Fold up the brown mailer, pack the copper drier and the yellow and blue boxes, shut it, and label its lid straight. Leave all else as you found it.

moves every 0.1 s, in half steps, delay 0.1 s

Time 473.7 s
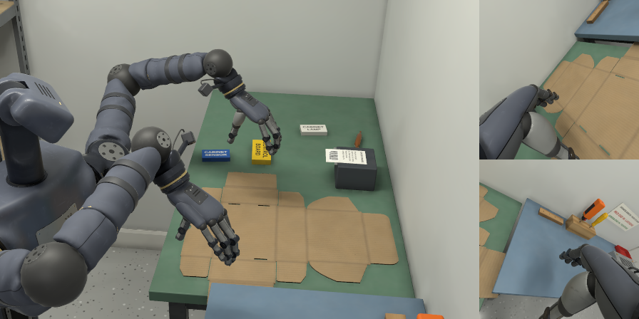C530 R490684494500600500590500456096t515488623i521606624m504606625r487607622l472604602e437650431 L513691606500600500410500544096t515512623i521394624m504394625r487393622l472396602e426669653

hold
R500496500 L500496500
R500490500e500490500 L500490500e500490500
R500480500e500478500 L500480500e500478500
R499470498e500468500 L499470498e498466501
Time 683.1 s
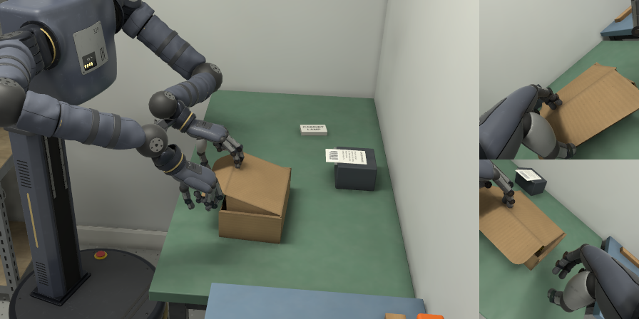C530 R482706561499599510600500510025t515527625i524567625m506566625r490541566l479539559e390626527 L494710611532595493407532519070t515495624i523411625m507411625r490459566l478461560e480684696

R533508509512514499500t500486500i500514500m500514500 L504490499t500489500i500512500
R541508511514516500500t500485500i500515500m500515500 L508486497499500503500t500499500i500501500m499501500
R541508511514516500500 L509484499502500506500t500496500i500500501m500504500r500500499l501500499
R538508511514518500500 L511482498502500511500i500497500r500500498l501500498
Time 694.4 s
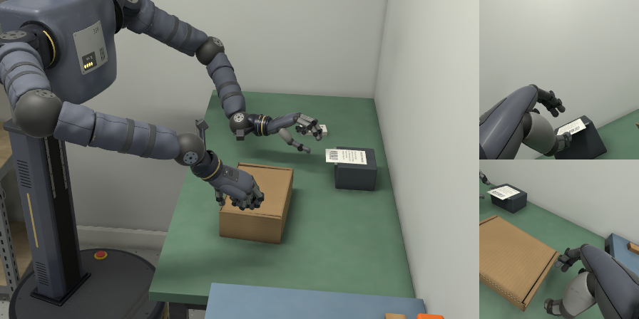C530 R504706564502595531600500495056t514511624i524582625m506582625r490541566l479539559e406634532 L558713648578551463447585506033t515477624i524429625m506430625r490460567l479461559e481678737

L542546494t500497500i500505500m500505500e506512458
L538516496t500497500i500505500m500505500e512500468
L536500496i500505500m500505500
L532498498t500497500i500505500m500505500
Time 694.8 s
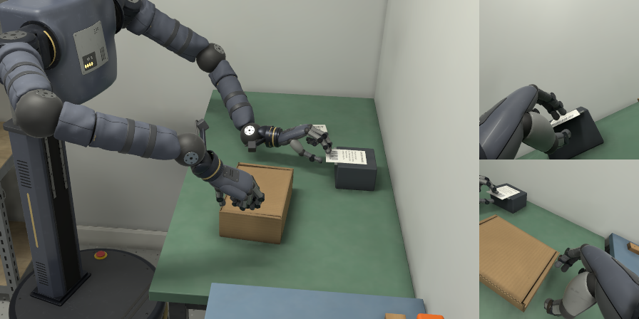C530 R504707564501595531600500495056t514511624i524582625m506582625r490541566l479539559e406634532 L566721647578551463447584505023t515473624i524436625m506436625r490460567l479461559e482681730

L521496498t500497500i500505500m500505500
Lt500497500i500505500m500505500
Lt500496500i500505500m500505500
Li500505500m500505500
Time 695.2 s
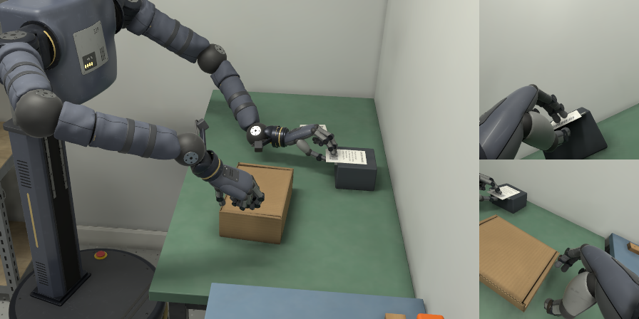C530 R504707564501595531600500495056t514511624i524582625m506582625r490541566l479539559e406634532 L570720647578551463447584505014t516470624i524441625m506442625r490460567l479461559e483680727

Lt499496500i500505500m500505500
L500498500t499496500i500505500m500505500
Li500505500m500501500
hold
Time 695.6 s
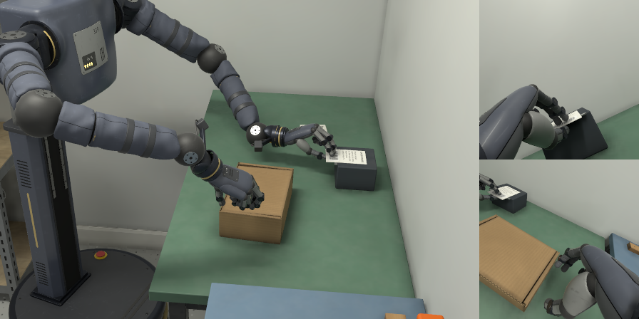C530 R504707564502595531600500495056t514511624i524582625m506582625r490541566l479539559e406634532 L570720647578551463447584505005t515466624i524447626m507446626r490460567l479461559e483680727

Lt501495499i499503499m499504498r500500499
Lt502489496i498505497m499508496r500500497l500500498
Lt502484494i498506496m499510495l500500497
Lt502486495i498506497m499510495r500500497
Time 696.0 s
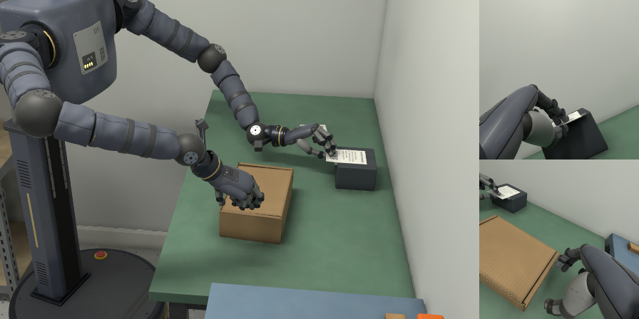C530 R504707564502595531600500495056t514511624i524582625m506582625r490541566l479539559e406634532 L570719647578551463447585505000t515462623i523450625m506447626r490460565l479461558e483680727

Rt501505500i499496500m500496500 L498500501500500500500t501488496i498508497m499511495r500500497l501500497
Rt501512500i499488500m500488500 L501488502r500500497
Rt501509499i499495499m500496499 L506474501t501489496r500500497l501499498
Rt500501500i500498500m500498500 L507456500r500500497l500500498
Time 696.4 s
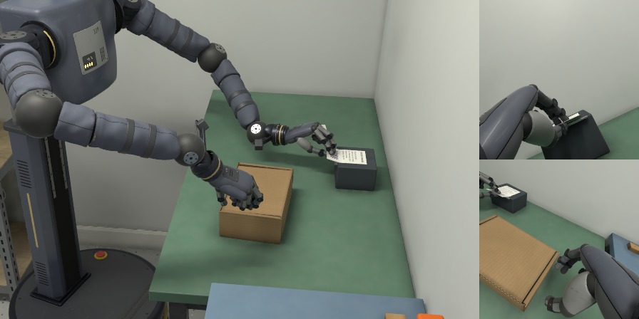C530 R504707564501595531600500495042t515518624i523575626m506575625r490541566l479539559e406634532 L570718647578551463447585505000t515461623i523450625m506449625r490460561l479461555e483680728

Rt500502500i500496500m500496500 L504438499
Ri500496501m500496501 L497418499t501488496i498508497r500499497l500500498e514464529
Ri500495500m500495500 L485408496e514460532
Rt500507499i500496499m500496499 L456440469501502497500e505484511
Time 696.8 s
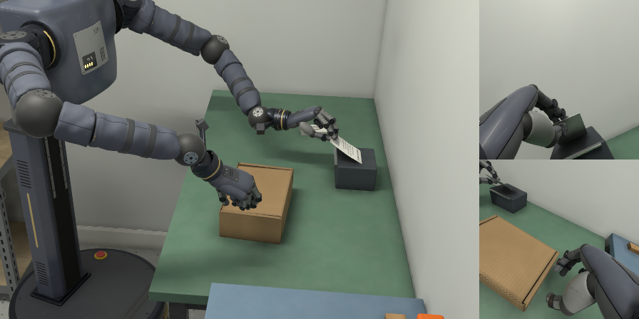C530 R504707564501595531600500495036t515521624i523572626m506572626r490541566l479539559e406634532 L570703647578551463447585505000t515461623i524451625m506450625r491459558l479461553e485675732

R501500502500498500500t501519496i499490498m500491497r500500497l500500498 L426482443499504496500r499499498l500499499e497512488
R512500507497488495500t500502500i500498500m500498500r500499500l500500501 L413504431498504494500e493528471
R521498513494476492500t499496501i501503501m500503501r500500501l500500501 L412504429500504493500e493530464
R525498519493470490500t499490502r500500502 L412502429500504493500e492530460
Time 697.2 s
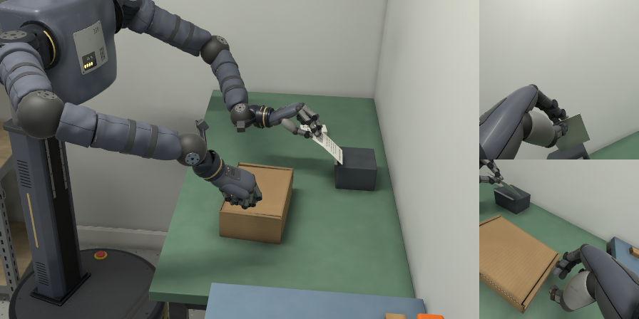C530 R506706565502596529600498501020t516531623i523566625m506566624r490540565l479539559e407635533 L555698635579548461450586506000t515461623i524451625m506450625r490458556l479460551e485675731

R524498522493468490500 L411504432498504494500t500487496m500507497r500498499l500499499e490530456
R523496521493468490500i500501500 L411504432498504494500e488530453
R525496519493468490500 L411504432498506494500e484532448
R525498519492468488500 L411502432498506494500e482532445
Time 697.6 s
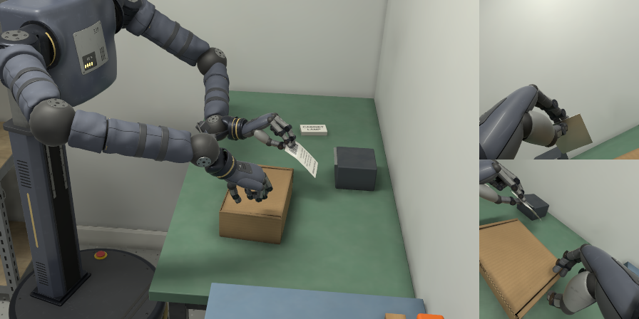C530 R511706569502597525596491525032t515523624i524570626m506571625r490540566l479539560e411641535 L536699620580544459454589507000t515461623i524451625m507450625r490457556l478459551e483681722

R525498519492468488500 L413502431498504494500e482528440
R523496521493468490500 L413504431498504494500e478528435
R523496521493468490500 L419502436500504493500e476524439
R525498519492468488500 L448502462
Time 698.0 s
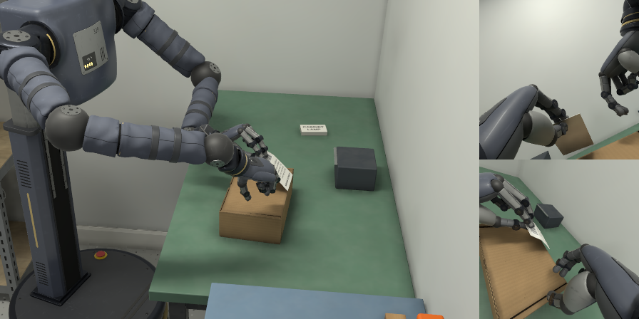C530 R517705574504598521587486548033t515523624i524570626m506571625r490540566l479539560e417646539 L517699604580540455459591507000t515461624i524451625m507450625r490457556l478459550e479688709

R525498519492468488500 L482500488
R523498521492470491500
R526496521492470491500
R525496519493468490500
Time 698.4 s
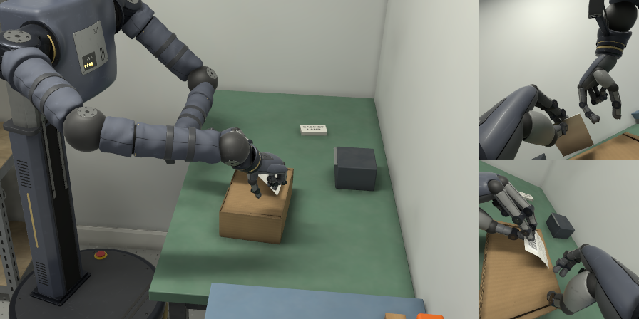C530 R522705578507598516572483568033t515523624i524570626m506571625r490540566l479539560e424650546 L513699601580539455460591508000t515461624i524451625m507450625r490457556l478459550e476690704

R521498517493470490500
R514498510496482493500
hold
Li498507497m498508495
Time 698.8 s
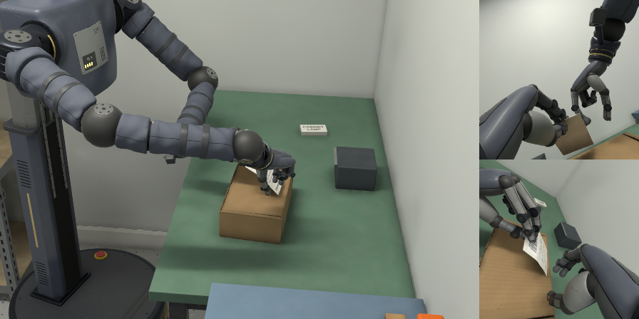C530 R526705580510598514558482580033t515523624i524570626m506571625r490540566l479539560e432651553 L513699601580539455460591508000t515461624i524451625m507450625r490457555l478459550e477690704

hold
hold
hold
R501504504498500501500 L496514498493494497500
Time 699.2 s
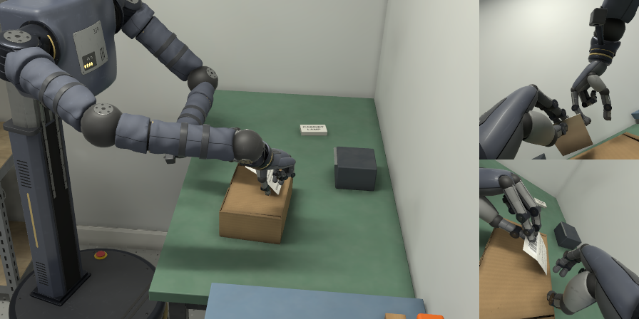C530 R526704580510598514558482579033t515523624i524570626m506571625r490540566l479539560e432651553 L513699601580539455460591508000t515461624i524451625m507450625r490457556l478459550e477690704

R499508510 L489528495488488496500
R501510512498500501500 L485532496492490503500
R502510511497500502500 L486528500499496510500
R503510512 L488528503503500515500
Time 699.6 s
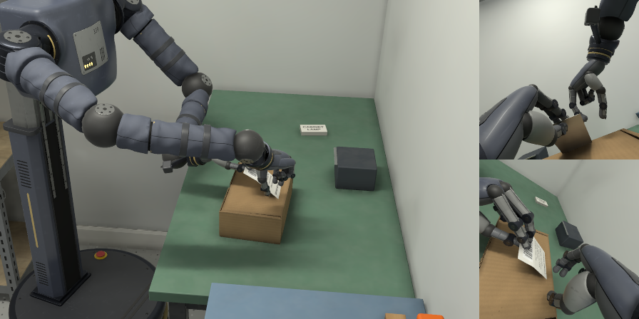C530 R526706582509599513558484580033t515523624i524570626m506571625r490540566l479539560e432651554 L511704601583537458459591501000t515461624i524451625m507450625r490457556l478459550e472693700

R504510517497500502500 L491528504503500515500
R502514525493500504500 L492526503504500517500
R502518535490500507500e516490516 L490524499502500518500e498502501
R502522542488500508500e521488520 L494524502502500518500
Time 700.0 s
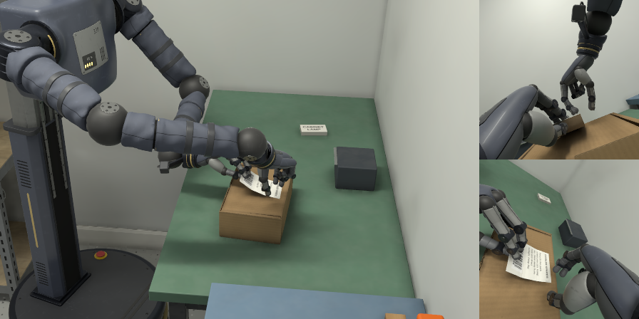C530 R527709586507599509559489580033t515523624i524570626m506571625r490540566l479539560e434652556 L508711601577548459448586503000t515461624i524451625m507450625r490457556l478459550e470696701

R503520541488500508500 L498522501503500515500
R503512527 L501512502504500509500
R501504509 L498504501
hold
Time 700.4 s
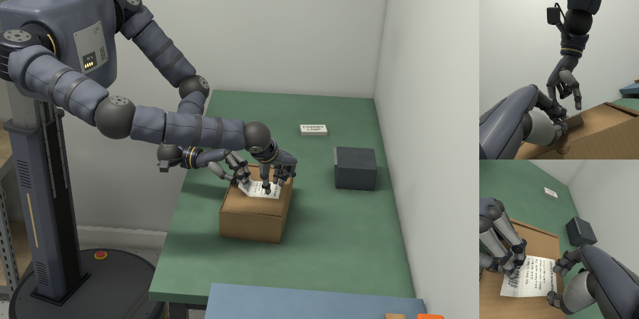C530 R527713593502600503559496581033t515523624i524570626m506571625r490540566l479539560e438650560 L508715601573556460441581504000t515461624i524451625m507450625r490457556l478459550e470696701

hold
hold
hold
R503508519498500501500t500497500i500503500m500503500
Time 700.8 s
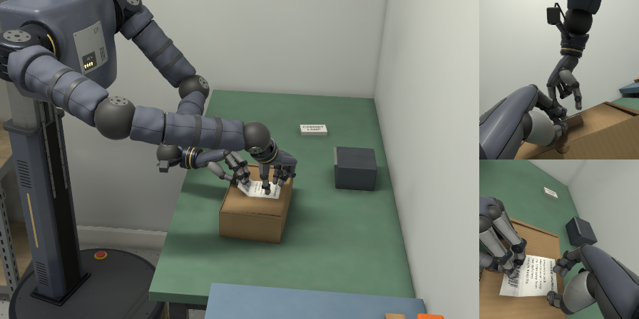C530 R527713593502600503559496581033t515523624i524570626m506571625r490540566l479539560e438650560 L507715601573556460441581505000t515461624i524451625m507450625r490457556l478459550e470696701

R508516533497500502500
R506522527
R502522511
R498522501
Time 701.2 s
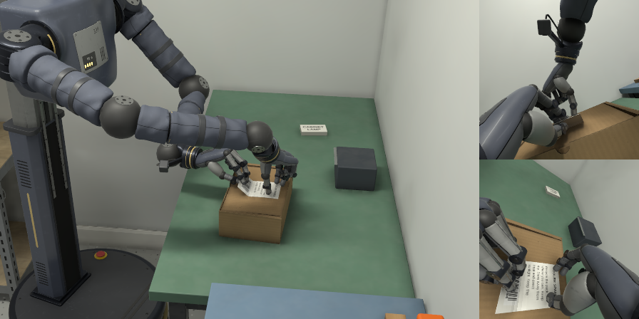C530 R528716598501600501559498581038t515521624i524573626m506573625r490540566l479539560e440651564 L507715601573556460441581505000t515461624i524451625m507450625r490457556l478459550e470696701

R498524497
R499526498
hold
hold
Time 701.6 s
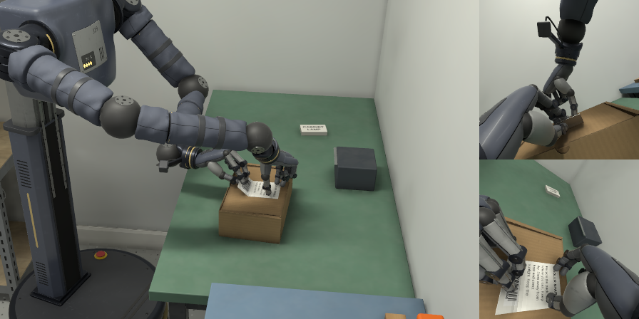C530 R528716598502600501559498581039t515520624i524573625m506573625r490540566l479539560e440652565 L507715601573556460441581505000t515461624i524451625m506450625r490457556l478459550e470696701

R498526497
L503502498
Rt500501501
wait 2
Lt500489496i498505498m499506497
L502500499t500495498i499502499m500502498
Ri499499500 L502498499t500501500i500499500m500499500
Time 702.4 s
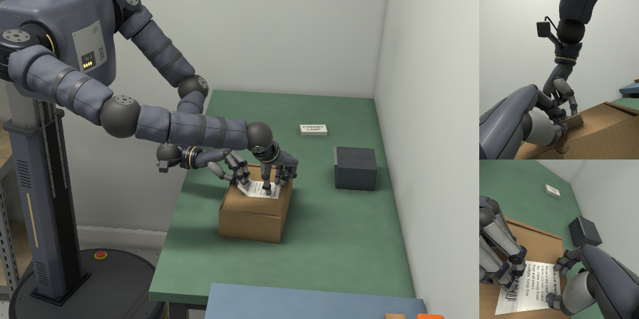C530 R528716598501600501559499581038t515520624i524574625m506573625r490540566l479539560e440652565 L507715601573555460441581505000t515461624i524451625m506450625r490457556l478459550e470696701

Lt500502500i500498500m500498500
Lt500503500i500497500m500497500
Lt500504500i501495500m500496500
Lt501508500i501488501m500488500r500502504l501502502
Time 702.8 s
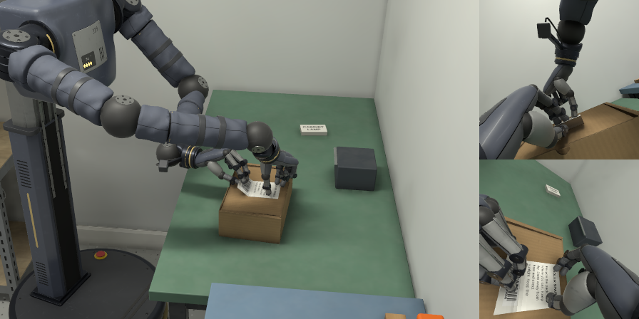C530 R528716598501600501559499581038t515520624i523573625m506573625r490540566l479539560e440652565 L507715601573555460441581505002t514465624i524449625m506448625r490457556l478459550e470696701

Lt501509500i500489501l500502505
Lt501508500r500502507l500501504
Lt501505500i499497500r500500504l500501506
Lt501505500r500500504
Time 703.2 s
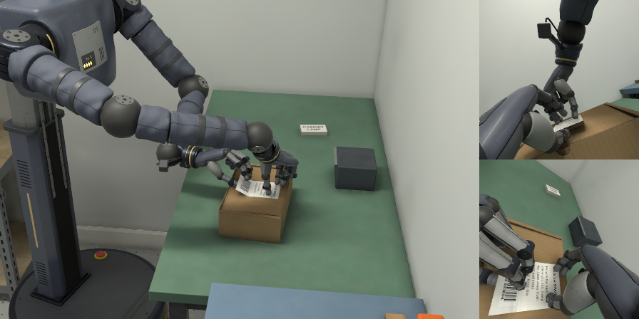C530 R528716598501600501559499581038t515520624i523573625m506573625r490540566l479539560e440652565 L507714602573555460441581504021t515472624i524437626m506437625r490459561l478460555e470696701

Lr500500502l501500504
Lr500500502l501500502
Lt501504501r500500502
Ri501500500
L494502499r500501501
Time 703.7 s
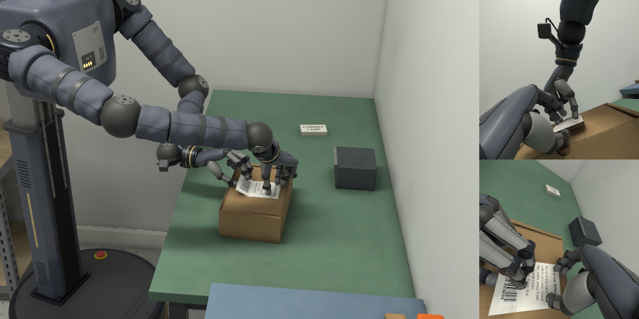C530 R528716598501600501559499581038t515520624i523573625m506573625r490540566l479539560e440652565 L507714602573555460441581504022t515474624i524437626m506436625r490459565l479461559e470696701

L487502502r500501501
L479502502t501503501
L473500503
Rt498501500 L458494516
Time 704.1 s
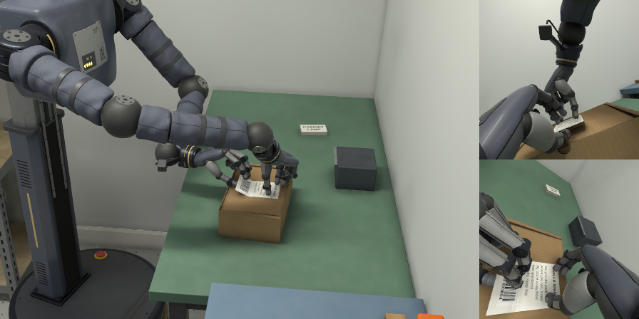C530 R528716598501600501559499581038t516520625i524573625m506573625r490540566l479539560e440652565 L506714602573555460441581504022t515473624i524437626m506436625r490460566l479461559e469696701

L453490527t500501500e493508522
Ri499500499 L466492521t499496500
Rt498500501 Lt499494500
Ri499501500
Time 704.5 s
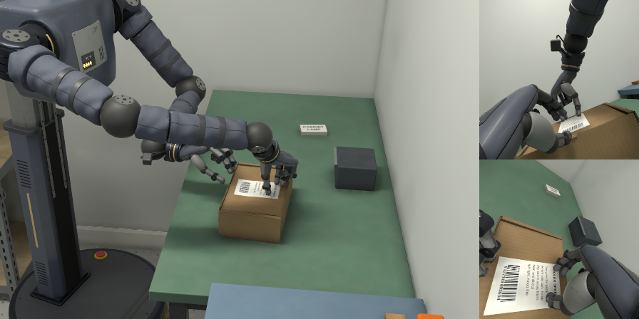C530 R528716598501600501559499581038t515521624i524573625m506573625r490540566l479539560e440652565 L496712606573555460441581505024t516475625i524437626m506436625r490460566l479461559e468698704

L506504498
Ri500500501
hold
Rt498499500
L508504497
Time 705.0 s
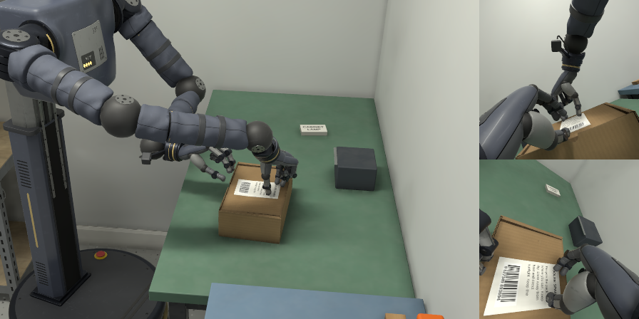C530 R528716598501600500559499581038t515521625i523574626m506573625r490540566l479539560e440652565 L496712606573555460441581505019t515470625i524437626m506436625r490460566l479461559e467698705

Ri501500500
L507504496
L505504497
hold
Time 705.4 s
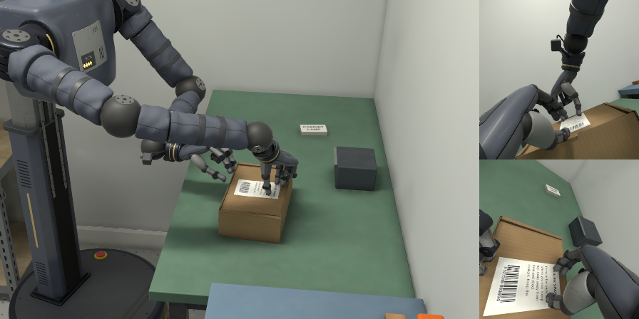C530 R528716598501600501559499581038t515520625i524573625m506573625r490540566l479539560e440652565 L496712606573555460441581505019t515470625i524437626m506436625r490460566l479461559e467698704

R496526498t498500500 L502502503t500502500i500497500m500497501
R493512500 L501498538t500511500i500489500m500489501
R486496500 L500494579t500515499i500484500m500485500e512492579
R464492504 L503490599504502507500e518482596
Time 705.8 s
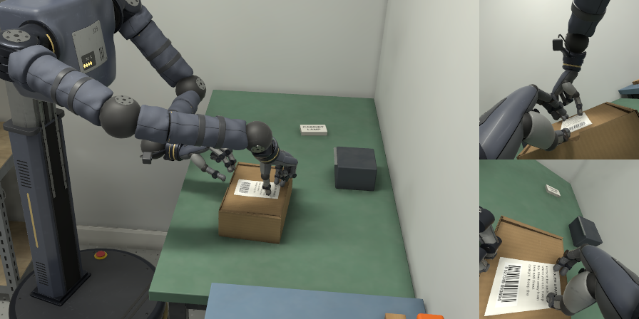C530 R528716598501600501559499581038t514521624i524573626m506574625r490540566l479539560e440652564 L496712609573556460441581505025t515473625i524434626m506433626r490460566l479461559e468698708

R443492512t501499500 L508490595511502512500e518472596
R452502511t502500500 L519490586518504517500t500503500e519460590
R479512502 L528492578524506522500m500499500e523450585
R498520501501500502500t501500500 L535494578528506524500e524442583
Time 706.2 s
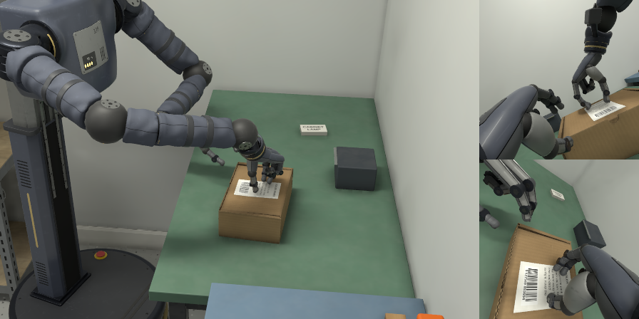C530 R519715600502600501559498581038t514520624i524573626m506574625r490540566l479539560e433650554 L498710630567564463435575512049t515485624i524421626m506421625r490460566l479461559e472692728

R504516502 L538496578528506524500e521438578
R497506502 L535494578526506524500e517430575
R487492502 L530496571526506524500
R464490504t501502500 L522496543516504516500
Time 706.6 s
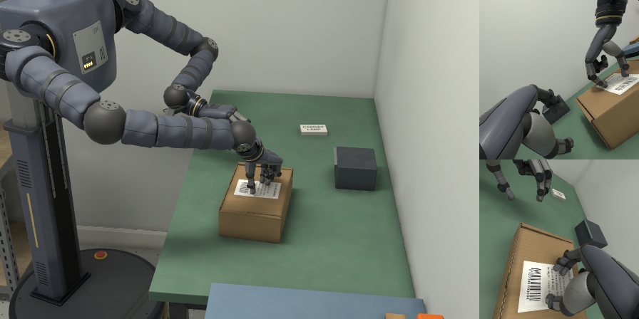C530 R518717600501600501559499581040t514519624i524573626m506573625r490540566l479539560e433650554 L505710647552581475424558529051t515486624i524420626m507421625r490460566l479461559e476679746

R443492509 L507498517507500507500
R452504508 L498498501
R481512503
R498518501
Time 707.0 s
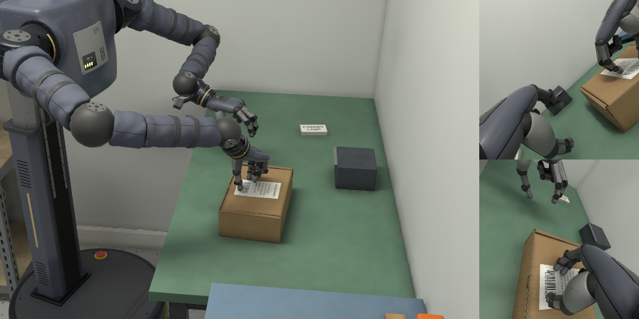C530 R509715601501600501559498581038t515521624i524573626m506573625r490540566l479539560e427648548 L507709653546587481420549534051t515486624i524420626m507421625r490460566l479461559e477673751

R504518502
R503516501t499500500
hold
Rt499502500
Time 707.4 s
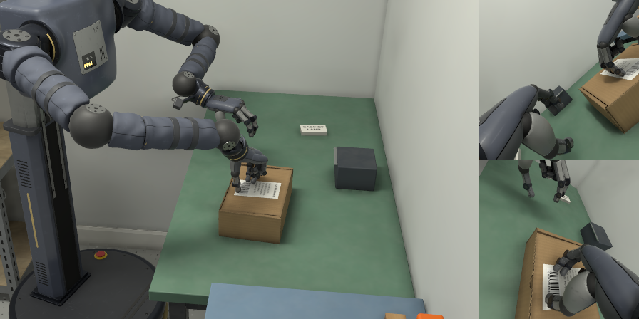C530 R509717601501600501559498581040t516519624i524573626m506573625r490540566l479539560e427649548 L507709653546587481420550534051t515486624i524420626m507421625r490460566l479461559e477673751

Ri499500500
Rt498503500
R499516498
hold
Rt498503500m500501501 L500500500
Rt498503500
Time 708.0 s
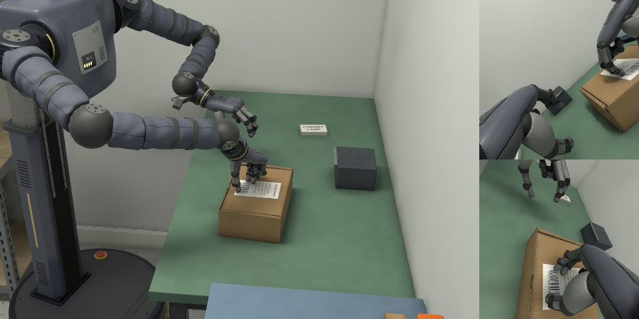C530 R509717601501600501559498581040t516519624i523574626m506573625r490540566l479539560e427649548 L507709653546587481420550534051t515486624i524420626m507421625r490460566l479461559e477673751

Rt498504500
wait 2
R498488494t498497500i500506500m500507501e496486493
R494462484502502499500t498496500m500509501e488470482
R486454457503514498500t500494500m500506500 L502500499
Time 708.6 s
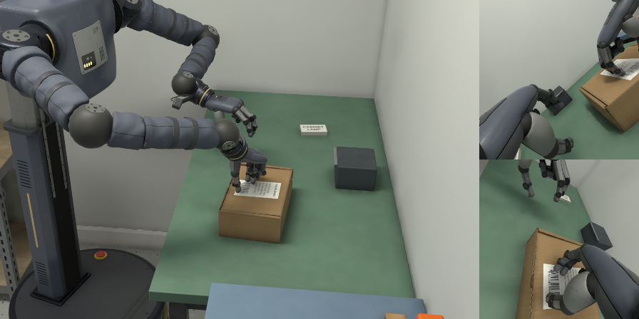C530 R509716601501600501559499581039t514521625i523574626m506575626r490540566l479539560e427648548 L507709653546587481420550534051t515486624i524420626m507421625r490460566l479461559e477673751

R472468425504528495500m500501499
R466476410506534494500t501498500
R465480408507534493500e425482452
R469480410506534494500e421478457
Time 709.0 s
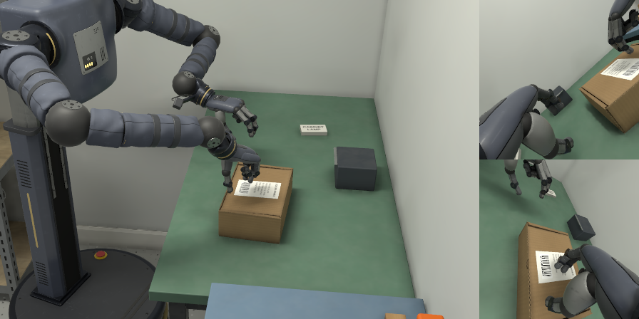C530 R504708587504600503572495569050t514515625i523579626m506580625r490540566l479539560e415643538 L507709653546587481420550534051t515486624i524420626m507421625r490460566l479461559e477673751

R470480412506534494500e429482466
R468480413506534494500
R469482417504532495500
R480490448502520496500
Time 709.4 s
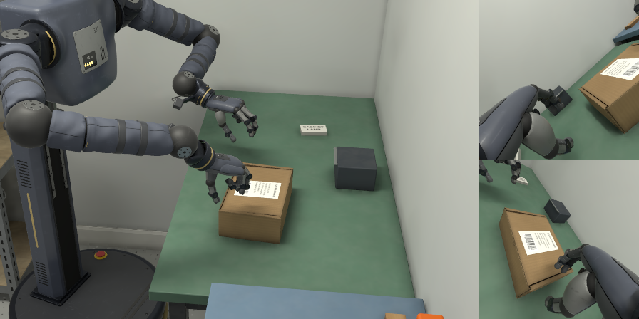C530 R498704568511599506587488548050t515515625i523579626m506580625r490540566l479539560e399639530 L507709653546587481420550534051t515486624i524420626m507421625r490460566l479461559e477673751

R495496482
hold
hold
hold
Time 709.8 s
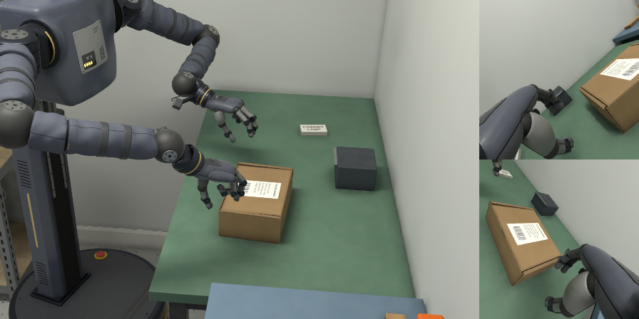C530 R495703561513599506590486540050t515515625i523579626m506580625r490540566l479539560e393638528 L507709653546587481420549534051t515486624i524420626m507421625r490460566l479461559e477673751

hold
R497500499
R499500498
hold
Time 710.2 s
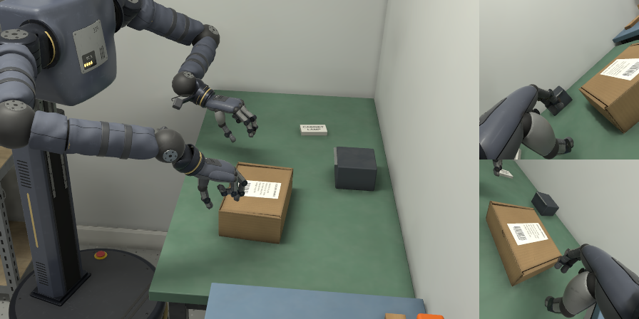C530 R495703561513599506590486540050t515515625i523579626m506580625r490540566l479539560e394638528 L507709653546587481420550534051t515486624i524420626m507421625r490460566l479461559e477673751

hold
hold
hold
hold
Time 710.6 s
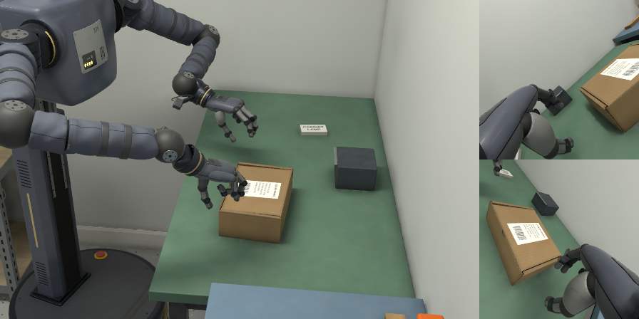C530 R495703561513599506590486540050t515515625i523579626m506580625r490540566l479539560e393638528 L507709653546587481420550534051t515486624i524420626m507421625r490460566l479461559e477673751

hold
hold
hold
hold
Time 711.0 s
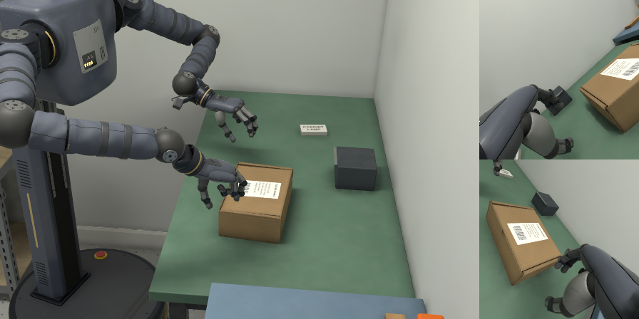C530 R495703561513599506590486540050t515515625i523579626m506580625r490540566l479539560e393638528 L507709653546587481420550534051t515486624i524420626m507421625r490460566l479461559e477673751

done
